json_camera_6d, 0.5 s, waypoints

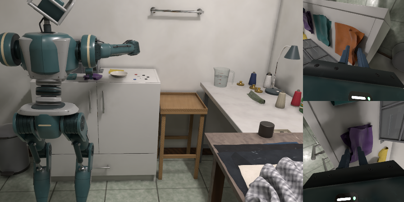R -427 -177 1968, -6 55 83, -5 -84 55, 24. L -803 -197 1979, 54 75 37, -83 53 13, 24. Base. Camera 1416, 4 -94 -35
{"right": {"position": [-0.427, -0.177, 1.968], "rotation": [-0.997, 0.010, -0.076, -0.050, -0.837, 0.545], "gripper": 0.024}, "left": {"position": [-0.803, -0.197, 1.979], "rotation": [0.096, 0.379, -0.920, -0.834, 0.535, 0.134], "gripper": 0.024}, "base": [0.000, 0.000, 0.000]}

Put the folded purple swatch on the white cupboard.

{"right": {"position": [-0.425, -0.170, 1.943], "rotation": [-0.997, 0.008, -0.077, -0.049, -0.832, 0.552], "gripper": 0.024}, "left": {"position": [-0.828, -0.200, 1.977], "rotation": [0.096, 0.380, -0.920, -0.836, 0.532, 0.132], "gripper": 0.024}, "base": [0.000, 0.000, 0.000]}
